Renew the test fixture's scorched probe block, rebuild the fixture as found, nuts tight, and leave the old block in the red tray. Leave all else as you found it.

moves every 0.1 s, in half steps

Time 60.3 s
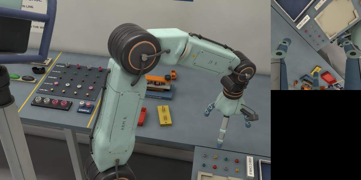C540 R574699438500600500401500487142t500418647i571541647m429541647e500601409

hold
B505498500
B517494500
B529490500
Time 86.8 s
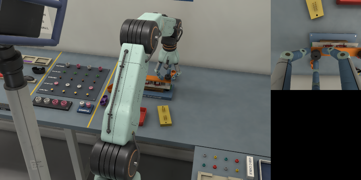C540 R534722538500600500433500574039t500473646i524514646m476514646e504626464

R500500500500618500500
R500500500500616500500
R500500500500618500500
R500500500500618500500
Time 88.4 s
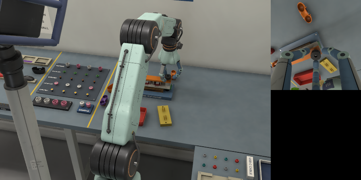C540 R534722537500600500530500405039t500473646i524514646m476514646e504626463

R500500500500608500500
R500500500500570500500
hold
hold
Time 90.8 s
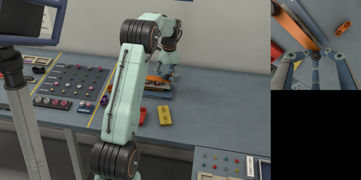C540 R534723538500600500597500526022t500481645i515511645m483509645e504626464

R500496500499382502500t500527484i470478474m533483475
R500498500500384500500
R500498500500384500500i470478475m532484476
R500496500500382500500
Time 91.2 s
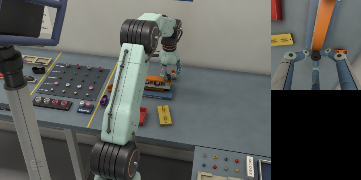C540 R534723538500600500541500591022t500481645i515511645m483509645e504626464

R500496500500382500500
R500498500500382500500
R500498500500382500500t500526484i471477475
R500498500500382500500
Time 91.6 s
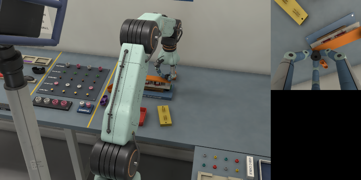C540 R534723538500600500454500589022t500481645i516511645m483509645e504626463

R500498500500382500500
R500496500500382500500
R500496500500380500500t500527484i470477474m532484476
R500498500500382500500
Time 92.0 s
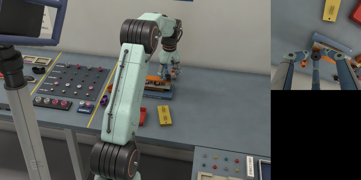C540 R534722538500600500402500520022t500481645i516510645m484509645e504626463

R500498500500384500500
R500496500500382500500
R500498500500392500500
R500498500500432500500
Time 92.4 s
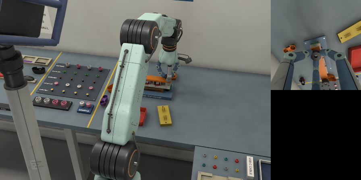C540 R534722538500600500419500442022t500481645i516510645m484510645e504626464

hold
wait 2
Ri471476475m531483477
hold
R500496500
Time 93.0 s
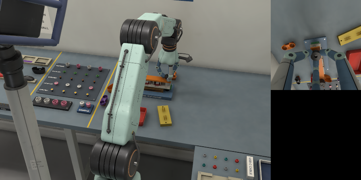C540 R534722538500600500421500439022t500481645i516510645m484510645e504626464

hold
hold
R500496500500502500500t500514494i483487490m517491491
R500496500500506500500t500499500i499500500m500499500
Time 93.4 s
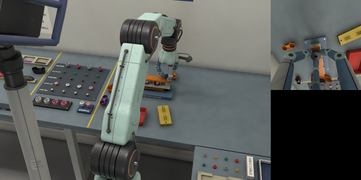C540 R534722538500600500420500440023t500480645i517510646m484510645e504626464

R500496500500514500500t500498500i501501500m498501500
R500498500500530500500t500496500i503502500m497502500
R500498500500566500500t500495500i505503500m495502500
R500500500500600500500t500494501i506503500m494503501
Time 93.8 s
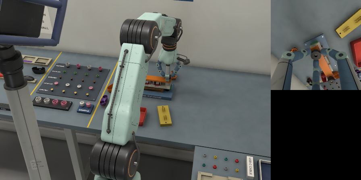C540 R534722538500600500404500473033t500475646i521512646m480512645e504626463

R500500500500614500500
R500500500500616500500
R500500500500616500500
R500502500500618500500
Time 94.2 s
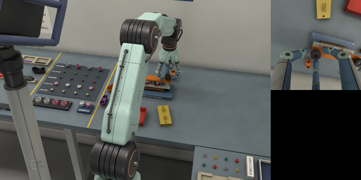C540 R534722538500600500418500557040t500472647i525514646m476514646e504626463

R500502500500618500500
R500500500500618500500
R500500500500618500500m499500500
R500500500500616500500
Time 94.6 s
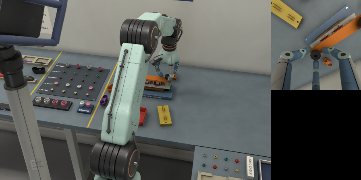C540 R534722538500600500494500600041t500472647i525514646m476514646e504626463

R500500500500616500500
R500500500500618500500
R500500500500618500500
R500500500500616500500
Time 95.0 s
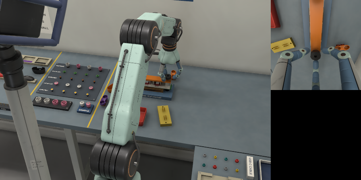C540 R534722538500600500574500568041t500472647i525514646m475514646e504626463

R500500500500616500500
R500500500500618500500
R500500500500618500500
R500500500500618500500
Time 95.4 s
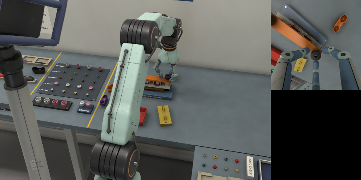C540 R534722538500600500599500485041t500472647i525514646m475514646e504626464

R500500500500616500500
R500500500500616500500
R500500500501618498500
R500500500501616498500
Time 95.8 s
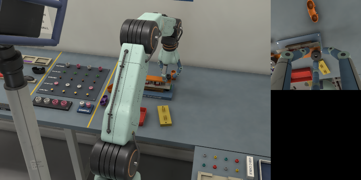C540 R534722538500600500550500414041t500472647i525514646m475514646e504626464

R500498500500616500500
R500500500500608500500
R500500500500566500500
R500500500500524500500
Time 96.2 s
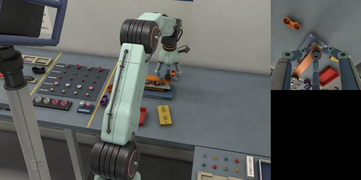C540 R534722538500600500490500401041t500472647i525514646m475514646e504626463

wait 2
R500500500500500500500
Rt500505500i496498500m504498500
hold
R500500500500496500500t500505500
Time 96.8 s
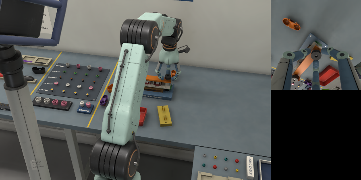C540 R534722538500600500489500401034t500476647i522513646m478513646e504626463

R500500500500486500500t500505500i496498500m504498500
R500500500500472500500m504498500
R500500500500438500500i496498500
R500500500500404500500t500506497i493496497m507496497
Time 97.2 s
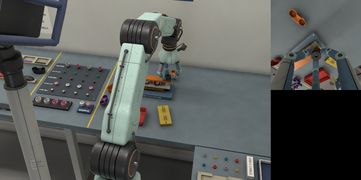C540 R534722538500600500525500403027t500479647i519511646m481511647e504626463

R500500500500388500500t500515493i482489491m519490490
R500500500500384500500t500524487i474484482m528485481
R500498500500384500500t500522489i476484484m526486483
R500498500500386500500t500520489i479485485m524487485
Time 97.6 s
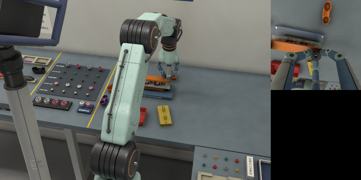C540 R533722538500600500590500457023t500481646i516512645m482509645e504626464

R500498500500386500500t500518491i481484487m523489487
R502498501500384500500t500517491i482485488m522490487
R502498501499386502500i483485488
R502498501499386502500m521491488
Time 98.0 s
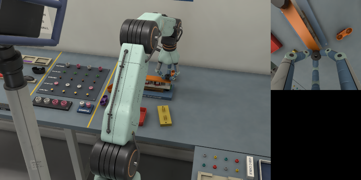C540 R534722538500600500591500541023t500481646i516511645m482509645e504626463

R502498501500384500500
R500498500500384500500t500518491i482485488m522490488
R499498502500386500500
R501498502500386500500t500519490i481484487m523489487
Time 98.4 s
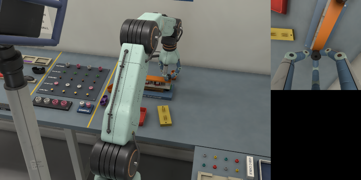C540 R534722537500600500526500597023t500481646i517510645m483509645e504626463

R499498502500384500500
R499498502500384500500i481485487m522490487
R499498502500384500500
R499498502500386500500t500519491m521490488
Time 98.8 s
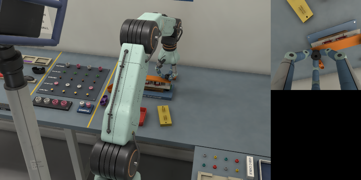C540 R534722538500600500442500582023t500481646i517510645m483509645e504626464

R499498502500386500500
R500498500499384502500
R500498500499386502500
R500498500502386501500
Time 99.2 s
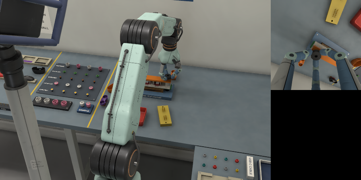C540 R534722538500600500400500508023t500481646i517510645m483509645e504626464

R498498499502386501500t500518491i482485488m520490489
R498498499500384500500
R500498500500384500500
R500498500500392500500
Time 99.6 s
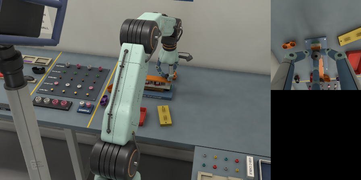C540 R534722538500600500430500429023t500481646i518510645m484510645e504626463

R500494500500434500500m518490489
R500492500500478500500
hold
hold
Ri479486487m517488489
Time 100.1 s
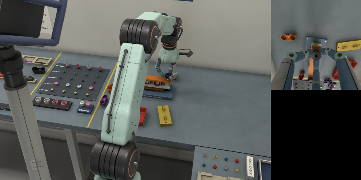C540 R534720538500600500445500416023t500481646i519509645m485511645e503625463

hold
hold
hold
hold
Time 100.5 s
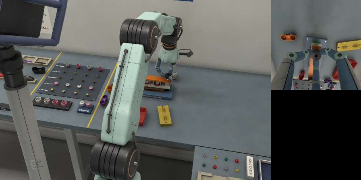C540 R534720538500600500445500417023t500481646i518509645m484510645e503625463

R500502500
hold
hold
Rt500519490i479487487m517487489
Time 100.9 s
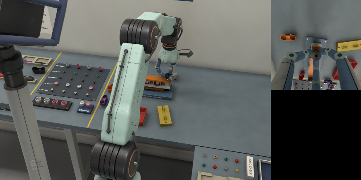C540 R534721538500600500445500417023t500481646i518509645m484510645e503625463

hold
R500490500t500515493i483489491m513490493
R500470500t500513494i487490493m510492495
R514466495500512500500t500511495i489491494m508494496
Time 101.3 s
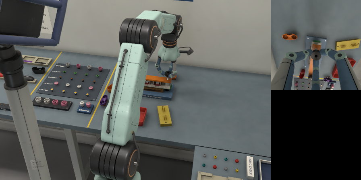C540 R534717538500600500444500417023t500481646i518510646m483509646e503625462

R538476489500534500500t500510496i491492495m507494496
R557492486500560500500t500509496i492492496m506495497
R568504485500584500500t500508496i493493496m505496497
R570510486500600500500m505496498
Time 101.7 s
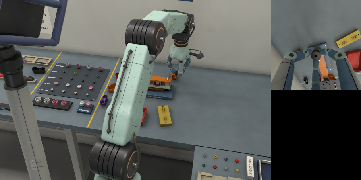C540 R547716535500600500410500457024t500480646i518510646m482510646e508625461

R568514485500604500500t500508497i494494497m504496498
R568516485500604500500
R569518483498604499500
R569520483499604498500t500508497m504497498
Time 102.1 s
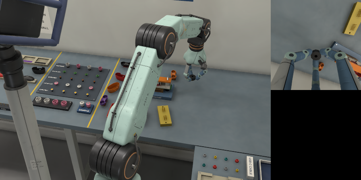C540 R562719531500600500406500534025t500480646i518510646m482509646e516630462

R566522485501602498500
R566522485500606500500t500507497
R566522485500604500500i495494497
R566524485501604498500
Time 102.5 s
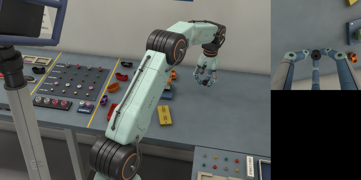C540 R577724528500600500459500591025t500480646i518510646m482510646e524636463

R566526485501606498500
R564532486501594498500
R557538486500572500500
R542548490500546500500
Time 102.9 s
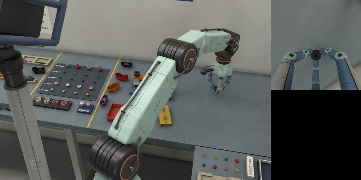C540 R590732525500600500521500598025t500480646i518510646m482510646e533644464

R520562495501518498500
R502562499
R498542501
R500524500
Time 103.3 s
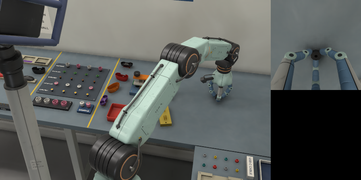C540 R592743525500600500525500597025t500480646i518510646m482510646e536650465

R500514500
R500506500
hold
hold
R500502500499502502500t500504499i497497499m501498500
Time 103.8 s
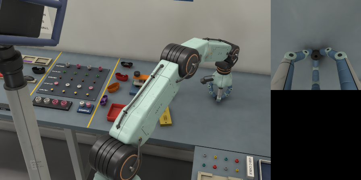C540 R592744525501600500525500597025t500480646i518510646m482510646e536651465

Rt500501500i499500500m500500501
R500500500500500500500t500498500i502501500m498501500
Rt500496500i504502500m497502500
Rt500493500i506503500m494503500
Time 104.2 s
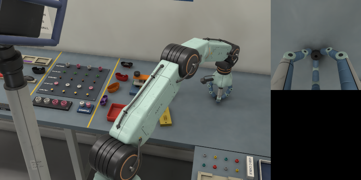C540 R592744525500600500525500597031t500477647i521511646m480511646e536651465

Rt500493500m495503500
R500500500t500496500
Rt500499500i501501501m499501500
R500492500
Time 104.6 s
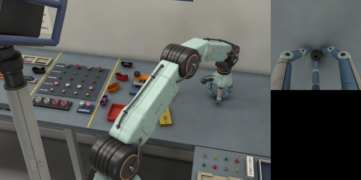C540 R592744525500600500525500597040t500471647i525514646m476514646e536651465

R500478500
R500458500
R500438500
R480428505500512500500
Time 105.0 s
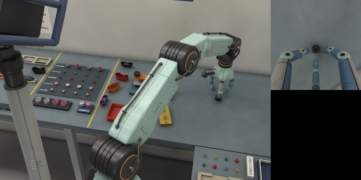C540 R591733525500600500527500596040t500472647i525514647m476514646e535647464

R447428513500530500500
R421438518500552500500
R408448521500574500500
R403458522499586502500
